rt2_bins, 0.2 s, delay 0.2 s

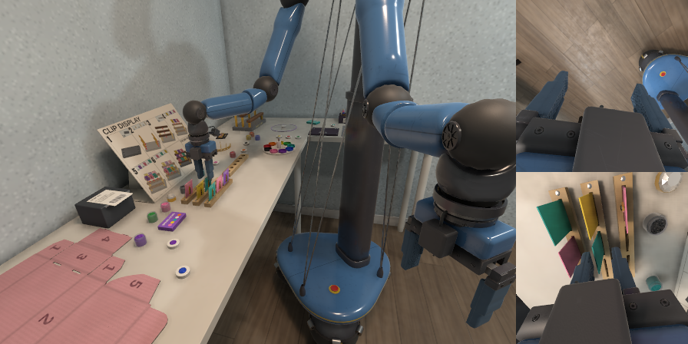R 539 -22 72, 0 0 -100, 79 -62 0, 29. L 307 677 146, 0 0 -100, 0 -100 0, 94. Base. Camera 626 856 473, -28 -86 -43, -94 34 -7

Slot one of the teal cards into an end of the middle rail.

0 128 128 128 128 128 128 255 128 128 128 128 128 128 0 128 128 128
